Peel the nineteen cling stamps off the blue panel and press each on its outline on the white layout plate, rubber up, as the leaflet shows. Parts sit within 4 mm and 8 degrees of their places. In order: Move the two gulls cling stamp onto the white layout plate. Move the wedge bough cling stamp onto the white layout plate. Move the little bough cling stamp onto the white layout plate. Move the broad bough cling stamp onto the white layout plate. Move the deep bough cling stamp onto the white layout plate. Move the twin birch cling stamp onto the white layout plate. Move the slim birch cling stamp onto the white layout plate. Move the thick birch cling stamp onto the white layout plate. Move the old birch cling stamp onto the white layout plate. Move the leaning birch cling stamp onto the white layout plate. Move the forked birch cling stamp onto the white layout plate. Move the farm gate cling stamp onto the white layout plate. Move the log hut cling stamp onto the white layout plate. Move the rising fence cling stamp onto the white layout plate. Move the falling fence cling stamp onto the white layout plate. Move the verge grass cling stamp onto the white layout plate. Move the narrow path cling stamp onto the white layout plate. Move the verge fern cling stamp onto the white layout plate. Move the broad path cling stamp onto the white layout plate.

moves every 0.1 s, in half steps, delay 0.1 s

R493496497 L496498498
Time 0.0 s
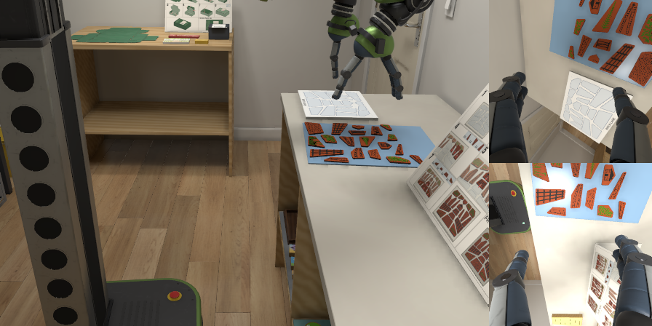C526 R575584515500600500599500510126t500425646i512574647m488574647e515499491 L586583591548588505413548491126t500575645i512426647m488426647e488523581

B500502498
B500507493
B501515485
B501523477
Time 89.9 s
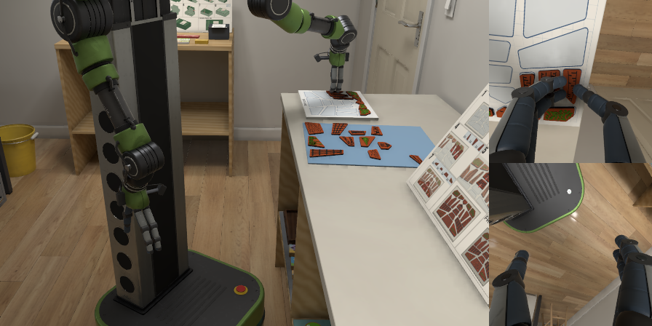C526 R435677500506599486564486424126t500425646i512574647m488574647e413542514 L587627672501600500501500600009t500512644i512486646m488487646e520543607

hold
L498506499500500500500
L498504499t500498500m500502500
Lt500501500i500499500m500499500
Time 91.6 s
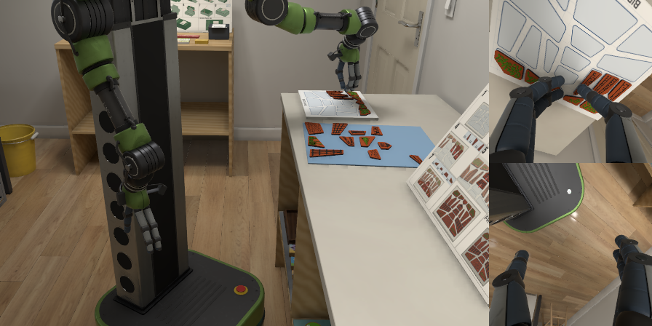C526 R435677500505599486564486424126t500425646i512574647m488574647e413542514 L592617641505600500454502589019t500519646i512483647m488483647e517545598

L524500339494432491500
L524500339492434486500
L524500339489434476500
L522500339487434473500
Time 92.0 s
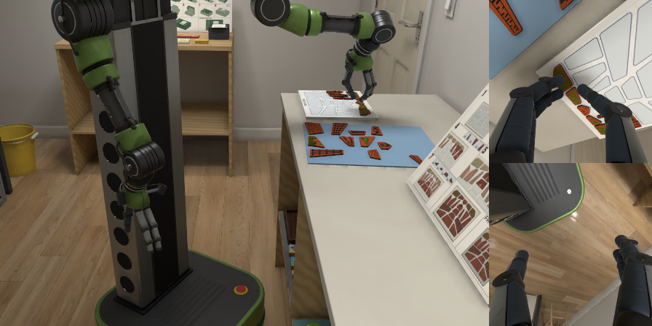C526 R436677500505599486564486424126t500425646i512574647m488574647e413542514 L598617610514599501420511559019t500519646i512483647m488483647e519545592

L522500339481434474500
L519506354480440487500
L520520379483450505500
L517532415488464518500
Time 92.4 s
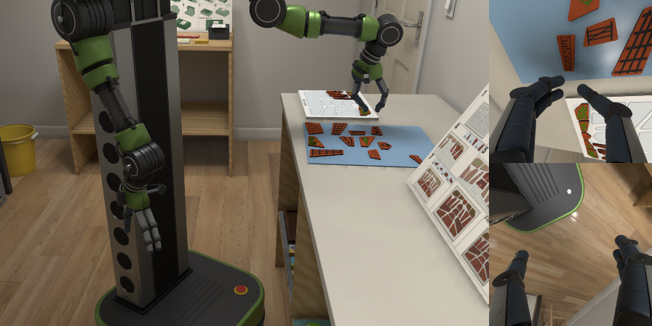C526 R435677500505599486564486424126t500425646i512574647m488574647e413542514 L601618587524597499407523530019t500519646i512483647m488483647e518545589

L511538449493480520500
L506530476498490515500
hold
L498504499
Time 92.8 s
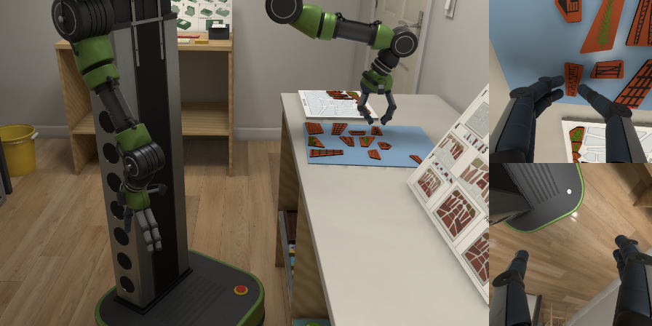C526 R436677500505599486564486424126t500425646i512574647m488574647e413542514 L603624578514599499403514517019t500519646i512483647m488483647e529542587

L496500501
hold
hold
hold
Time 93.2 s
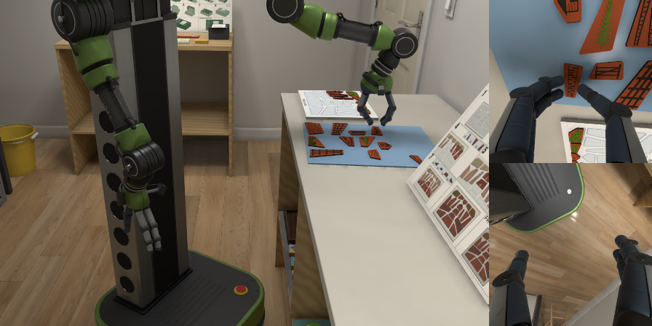C526 R435677500505599486564486424126t500425646i512574647m488574647e413542514 L603624578514599499402514517019t500519646i512483647m488483647e530542587

hold
L502514499500500515500t500506500i500494500m500494500
L504524501503502526500
L506528500503502526500
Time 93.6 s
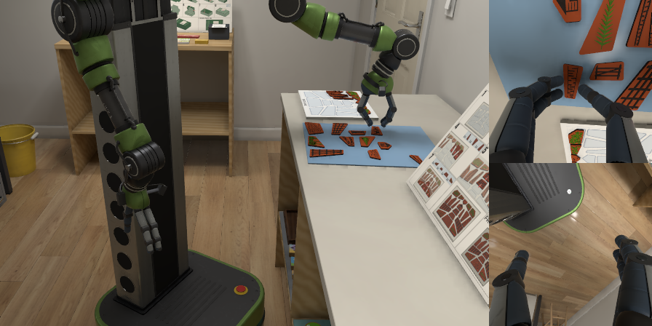C526 R435677500505599486564486424126t500425646i512574647m488574647e413542514 L603626578510600499402510517025t500522646i512480647m488480647e532541586

L502522499i500497500
L498512501500500506500
hold
L496498501
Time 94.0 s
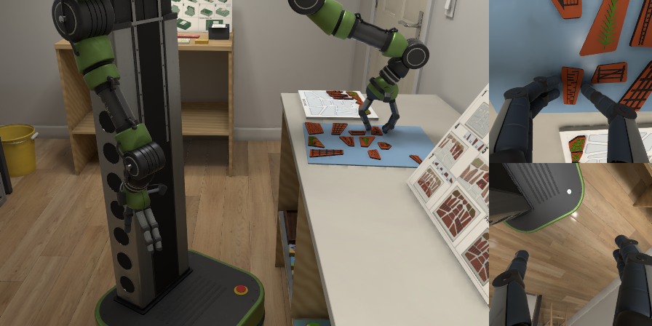C526 R436677500505599486564486424126t500425646i512574647m488574647e413542514 L603629579500600500402500518031t500525646i512476647m488477647e543535585

hold
hold
hold
Lt500495500i500505500m500505500
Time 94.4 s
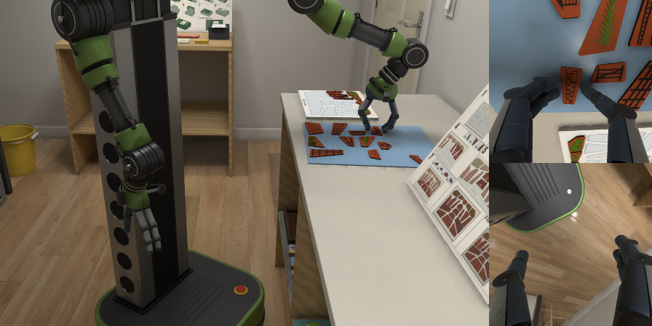C526 R435677500505599486564486424126t500425646i512574647m488574647e413542514 L603629579500600500402500518032t500525646i512476647m488477647e544535585

hold
Lt500495500i500505500m500505500
L498498501t500494500i500505500m500505500
Lt500499500i500506500m500505500
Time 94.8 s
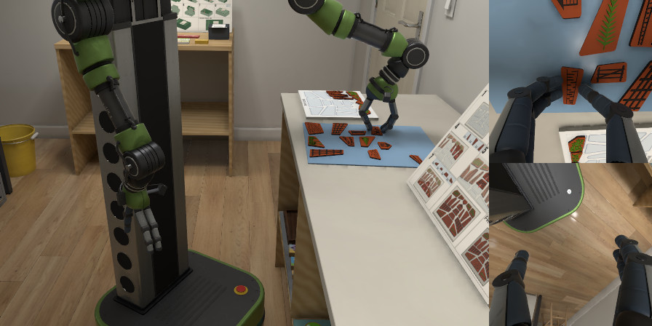C526 R436677500505599486564486424126t500425646i512574647m488574647e413542514 L603629579500600500402500518022t500520646i512480647m488482647e544535585

Li500501500m500506500
Lt500495499i500503499m500502499
Lt500491497i500505498m500503498
hold
Li500505498m500504498
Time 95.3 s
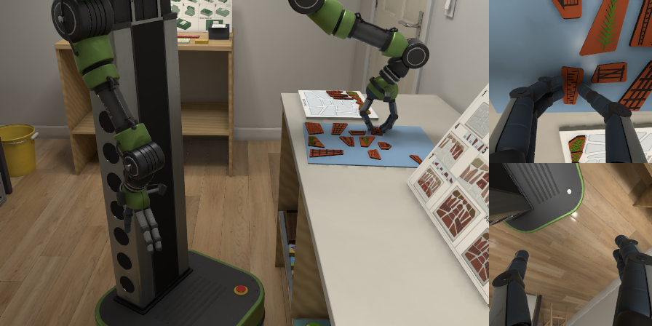C526 R436677500505599486564486424126t500425646i512574647m488574647e413542514 L603629579500600500402500518017t500518646i512482647m488484647e544535585

Li500505499m500504499
L498500501t500495498i500505498
L498498501t500494498i500506498m500505499
Lt500493497
L498496501
L498494501t500491497i500508498m500506498
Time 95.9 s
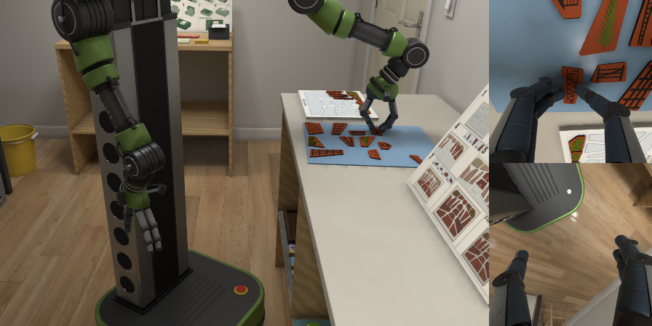C526 R436677500505599486564486424126t500425646i512574647m488574647e413542514 L603629579500600500402500518013t500515644i512484646m488486646e544535585

L498490501499500496500
L496482501499500488500t500490496i500509497m500508497
L494468502498502478500
L491452506497508466500
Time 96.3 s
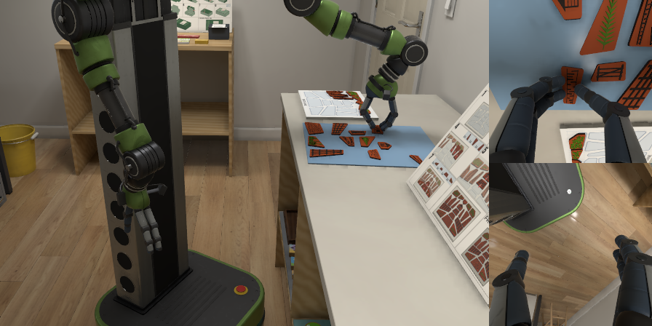C526 R436677500505599486564486424126t500425646i512574647m488574647e413542514 L604627579506600499402506518013t500515644i512484647m488486646e537539586

L481444524501530465500
L468450552511566472500
L460464575519596495500
L459480587522614521500
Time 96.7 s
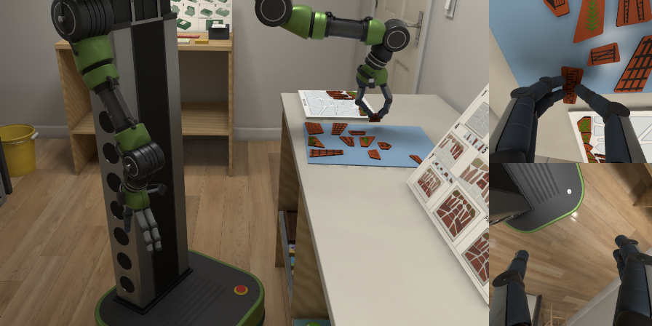C526 R435677500505599486564486424126t500425646i512574647m488574647e413542514 L601619584522598498411521540013t500515644i512484647m488486646e522544588

L459492594519620534500
L458498600515624533500
L456504599511622524500
L454508593507612513500
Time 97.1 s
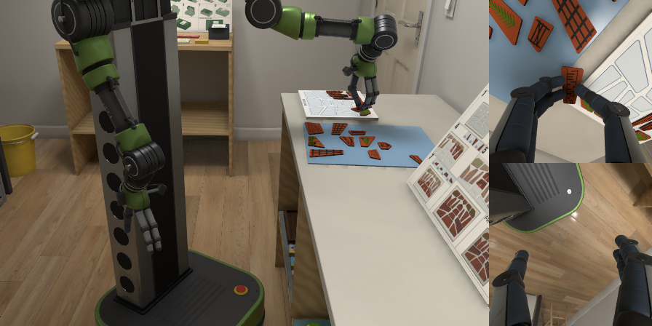C526 R436677500505599486564486424126t500425646i512574647m488574647e413542514 L594617599504600498457504590013t500515644i512484647m488486646e515546589

L460514575505590505500
L470524551504564499500
L483524529504540499500
L493518514502520499500
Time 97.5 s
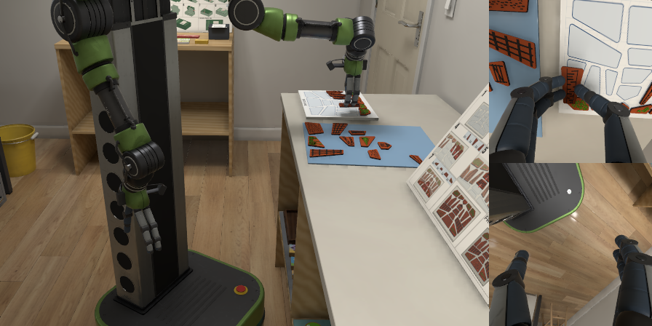C526 R435677500506599486564486424126t500425646i512574647m488574647e413542514 L587620612500600499506501600013t500515644i512484647m488486646e503547591

hold
hold
hold
L498500499
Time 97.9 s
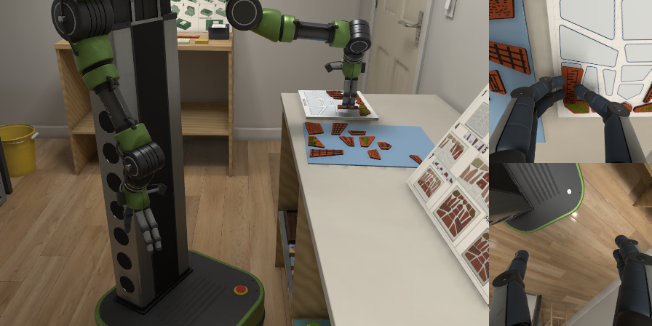C526 R436677500505599486564486424126t500425646i512574647m488574647e413542514 L587622613500600500512500599013t500515644i512484647m488486646e501548591

hold
hold
L498512499t500491497i500508497m500507497
L498524499t500493498i500507498m500506498
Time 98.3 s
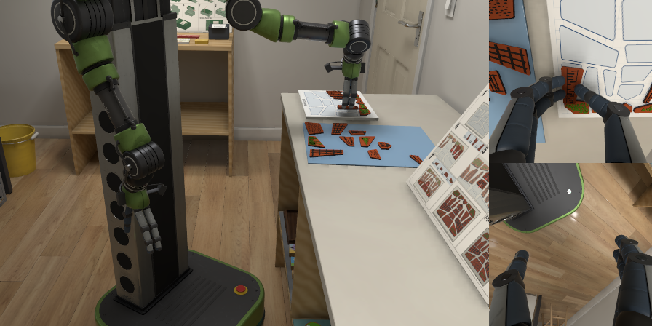C526 R435677500505599486564486424126t500425646i512574647m488574647e413542514 L587622613500600500512500599013t500515644i512484647m488486646e501548591

L498528499t500494498i500506498m500505498
L498524499i500505498m500504498
L498518499t500495498
L498514499
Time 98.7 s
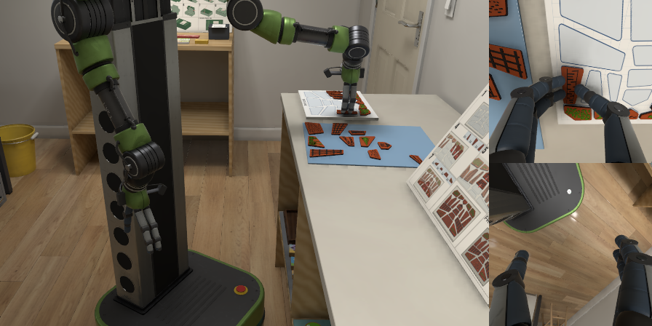C526 R435677500505599486564486424126t500425646i512574647m488574647e413542514 L587626612500600500512500599013t500515645i512484647m488486646e502548591

L498508501i500504499m500503499
Lt500496499
hold
hold
Lt500497499i500503499m500502499
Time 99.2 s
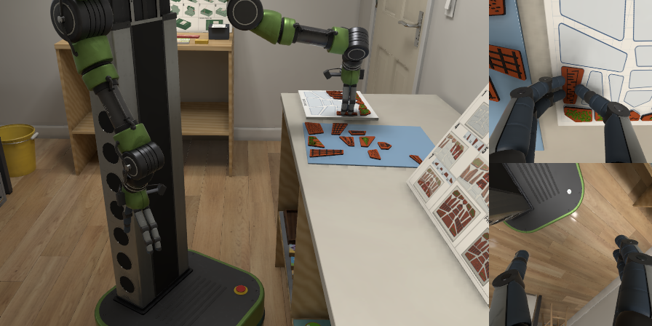C526 R435677500506599486564486424126t500425646i512574647m488574647e413542514 L587627612500600500512500599013t500515645i512484646m488486646e502547591

L498504501t500501500i500501500m500499500
L498502501t500505500i500498500m500496500
L498498501t500506501i500497501m500494501
L500486500t500506501i500496501
L501472496500502500500t500504501i500495501
L507452480499510498500t500501500i500498500m500499500
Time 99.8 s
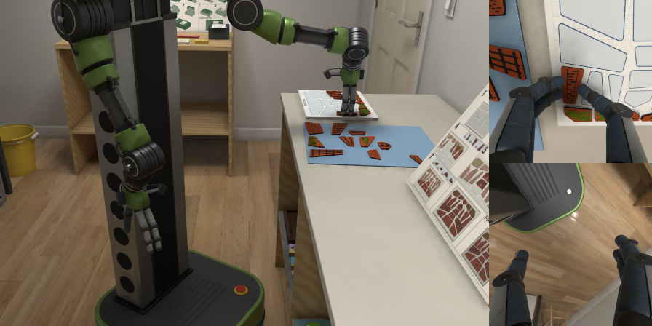C526 R435677500505599486564486424126t500425646i512574647m488574647e413542514 L587626612500600500512500599023t500521645i512481647m488481647e501548591

L513442455499522498500
L528452416500544500500
L543472379500564500500
L554490351500578500500
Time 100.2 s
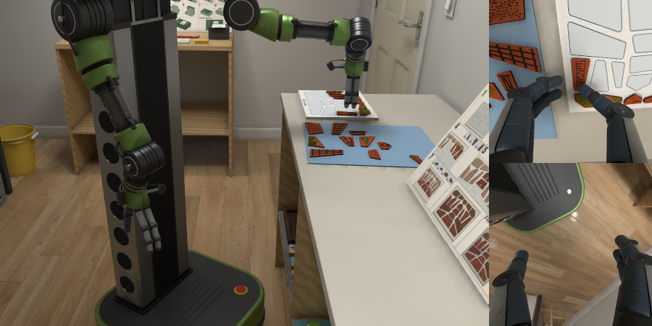C526 R435677500505599486564486424126t500425646i512574647m488574647e413542514 L589618606500600500523500597024t500521645i512480647m488480646e500548591

L559498340500582500500
L558500336498580501500
L558500336498578501500
L558498336498576499500
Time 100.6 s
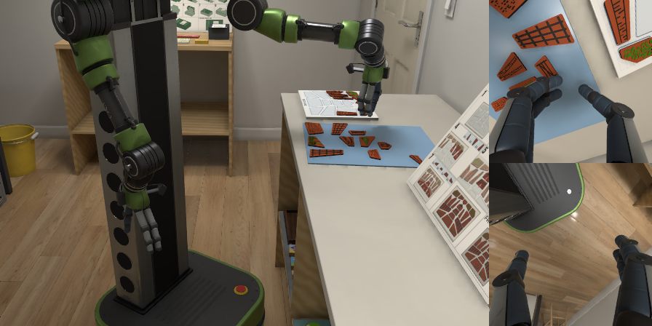C526 R435677500505599486564486424126t500425646i512574647m488574647e413542514 L599617580500600501564500576024t500521645i512480647m488480646e505547588

L558498336498572499500
L558498338498570499500
L557500340498566501500
L551510356498558499500
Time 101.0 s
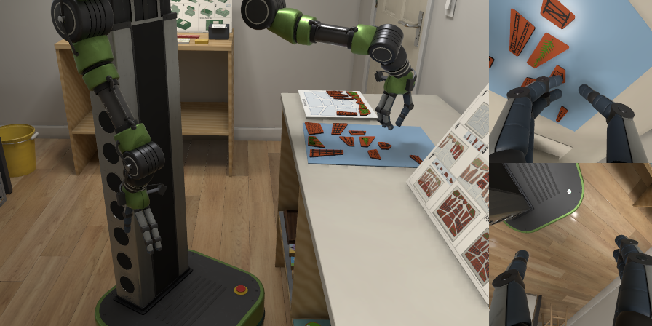C526 R435677500505599486564486424126t500425646i512574647m488574647e413542514 L609617552500600501591500542024t500521645i512480647m488480646e517545581

L543522379498546499500
L529534420498530499500
L515536457498516501500
L504526484
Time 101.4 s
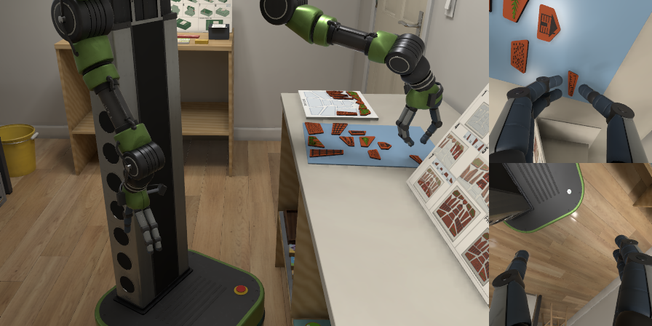C526 R436677500505599486564486424126t500425646i512574647m488574647e413542514 L617621530500600501599500514024t500521645i512480647m488480646e529540571

hold
L498502501
hold
hold
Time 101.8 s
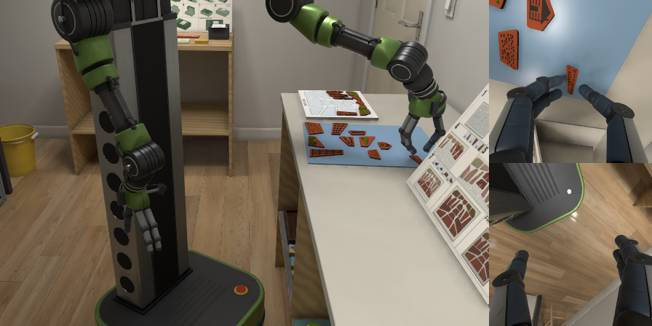C526 R435677500505599486564486424126t500425646i512574647m488574647e413542514 L617624528500600500599500511024t500521645i512480647m488480646e531539569

hold
hold
L499500502
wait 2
L501512504499502498500t500499500i500501500m500501500
L501524504t500495499i500505499m500504499
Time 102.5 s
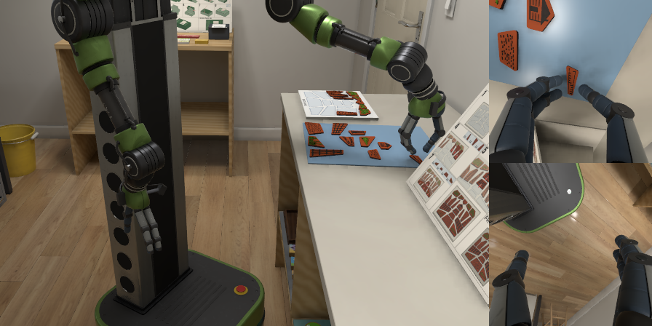C526 R435677500505599486564486424126t500425646i512574647m488574647e413542514 L617624528500600500599500511024t500521645i512480647m488480646e531539569

L501530504t500498500i500502500m500502500
L501524502t500494498i500505499m500505499
L501514502t500501501i500499501m500499501
L501504502500500500500t500502501
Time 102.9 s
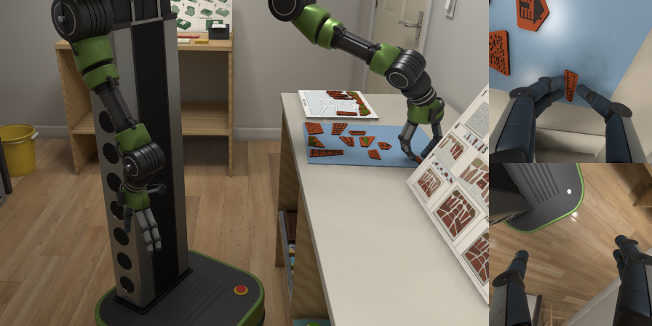C526 R435677500505599486564486424126t500425646i512574647m488574647e413542514 L618629528500600500599500510016t500516644i512484646m488484646e533538569

L498500501
L498498501i500499500m500499500
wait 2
Lt500495500i500506500m500505500
hold
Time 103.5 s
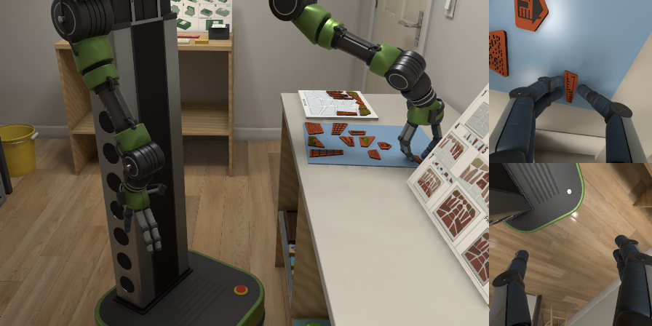C526 R435677500505599486564486424126t500425646i512574647m488574647e413542514 L618629529500600500599500510020t500519645i512482647m488482647e533538568

Lt500495500i500506500m500505500
Lt500495500i500500499m500506500
Lt500495500m500505500
Lt500500499m500506500
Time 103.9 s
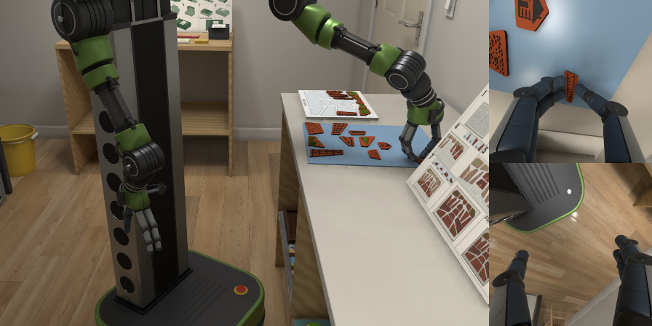C526 R435677500505599486564486424126t500425646i512574647m488574647e413542514 L618629528500600500599500510011t500514646i512485647m488488647e533538568

Lt500496498i500506499m500504498
Lt500494497i500507498m500505497
hold
hold
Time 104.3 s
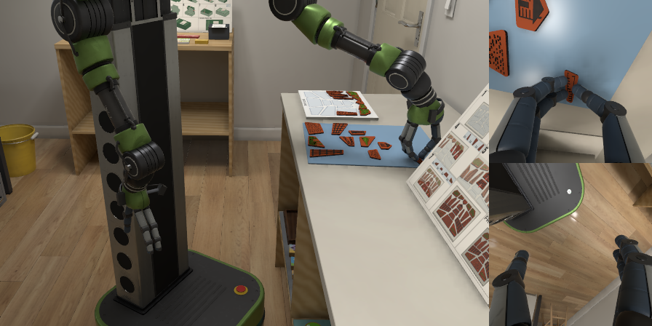C526 R435677500505599486564486424126t500425646i512574647m488574647e413542514 L618629528500600500599500510004t500510644i512488646m488490646e533538568

L501498502i500504499
Lt500496499i500505499m500504499
L501496502t500495498
L498494501t500494497i500506498m500505498
L498484501t500493497i500507498
L497468503i500507497m500506497
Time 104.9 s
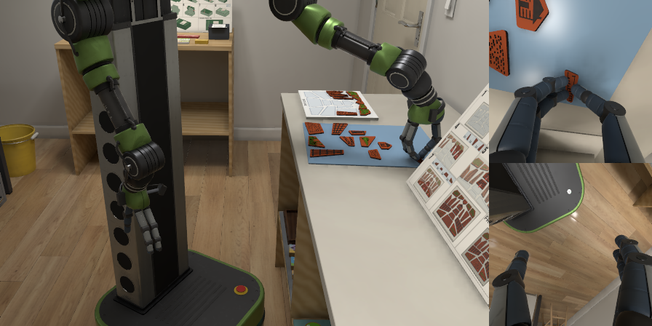C526 R436677500505599486564486424126t500425646i512574647m488574647e413542514 L618629528500600500599500510003t500510644i512488646m488491646e533538568

L494452516500494500500t500492496i500508497m500507497
L486438541500486500500t500491496
L477444578500472500500
L465462617500456500500
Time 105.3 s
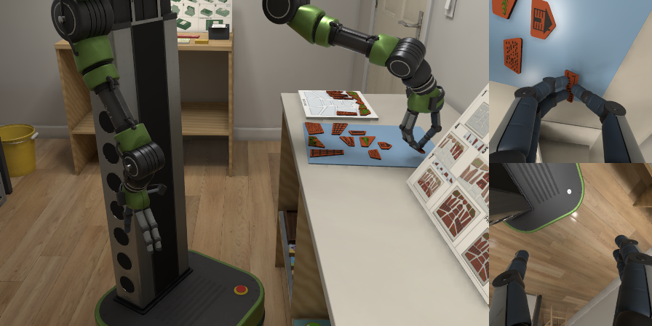C526 R435677500505599486564486424126t500425646i512574647m488574647e413542514 L616619534500600500598500517003t500510644i512488646m488491646e527541574

L458484646500444500500
L454496661500436500500
L453500666501432502500
L453500666502430501500
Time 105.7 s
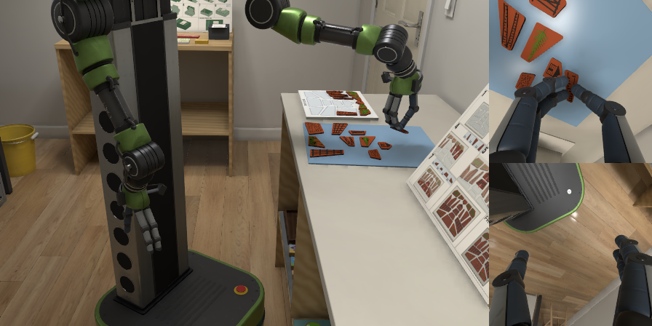C526 R435677500505599486564486424126t500425646i512574647m488574647e413542514 L609617560501600499586500550003t500510644i512488646m488491646e515546584

L452500664502428501500
L452500664502426499500
L452500664502424499500
L453500666502422499500
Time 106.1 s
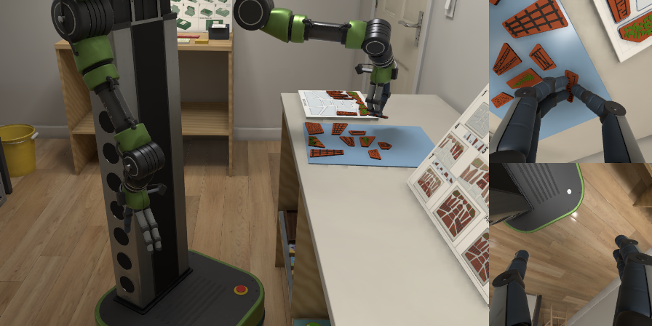C526 R435677500505599486564486424126t500425646i512574647m488574647e413542514 L602617585500600499562500579003t500510644i512488646m488491646e509547588

L453500666502420501500
L454500663501418502500
L456502654501422502500
L462508638502430501500
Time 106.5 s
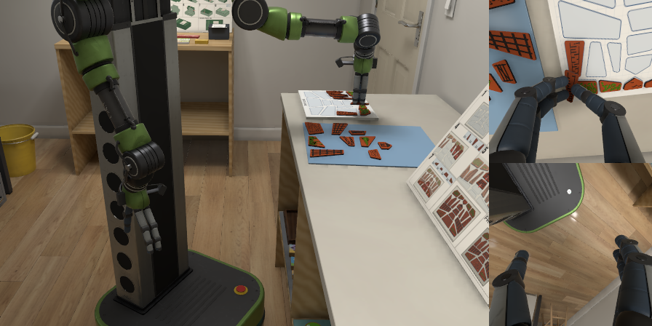C526 R435677500505599486564486424126t500425646i512574647m488574647e413542514 L594617613501600499519501598003t500510644i512488646m488491646e505547591

L469516610502446501500
L480526574502464501500
L488526540502480499500
hold
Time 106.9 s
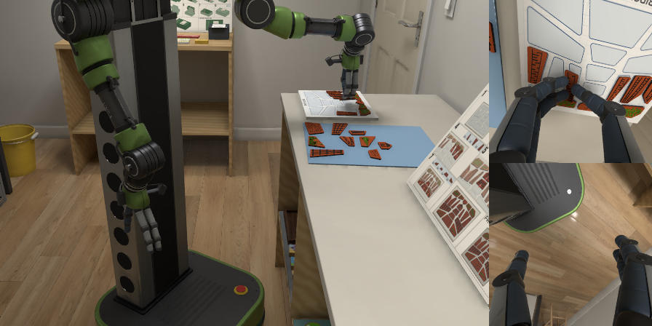C526 R435677500505599486564486424126t500425646i512574647m488574647e413542514 L589621630500600499489501599003t500510644i512488646m488491646e509547593

L497506505
hold
hold
hold
hold
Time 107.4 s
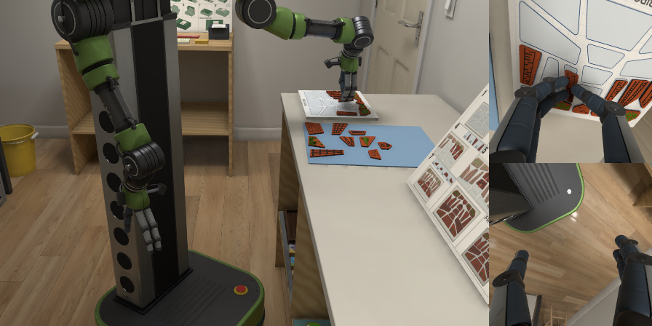C526 R435677500505599486564486424126t500425646i512574647m488574647e413542514 L589622632501600500486500599003t500510644i512488646m488491646e509547594

L497510497
L495522495501500502500t500493497i500507497m500505497
L495528495t500494498i500506498m500504498
L495524497t500495498i500505498
L498518499t500496498i500504498m500503499
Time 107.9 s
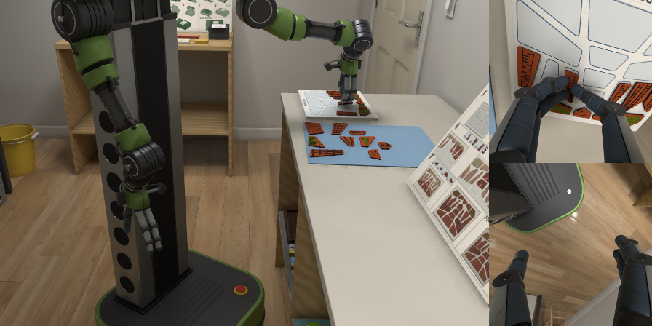C526 R435677500505599486564486424126t500425646i512574647m488574647e413542514 L588625631500600500486500599003t500510644i512488646m488491646e510547594

L498514501
L500508500t500497499i500504499
Lm500502499
Li500503499
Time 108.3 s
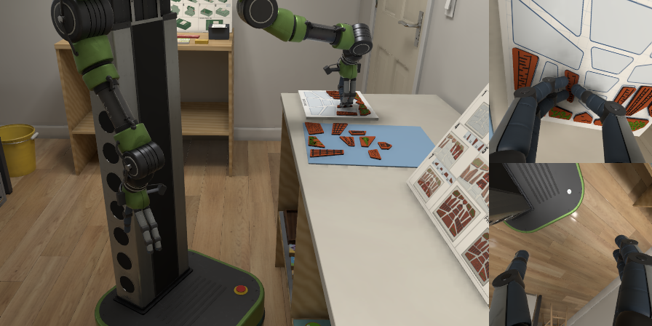C526 R435677500506599486564486424126t500425646i512574647m488574647e413542514 L588627631500600500486500599003t500510644i512488646m488491646e511547594

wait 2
Lt500499500i500502500m500501500
L500504500t500506501i500496501m500494501
Lt500514501i500489501m500486501
Lt500516501i500486501m500484501
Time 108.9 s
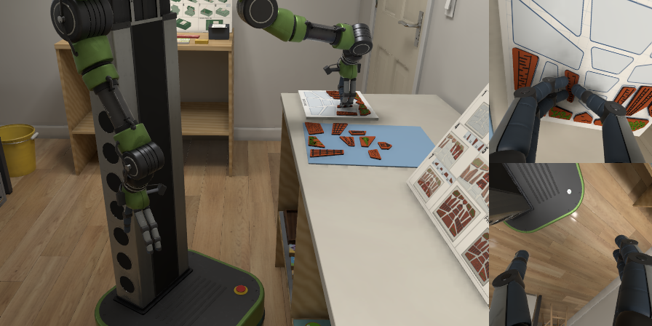C526 R435677500506599486564486424126t500425646i512574647m488574647e413542514 L588627631500600500486500599006t500511644i512488646m488488646e511547594

Lt500514501
Li500493500
Lt500502500i500496500m500496500
Li500498500m500497500
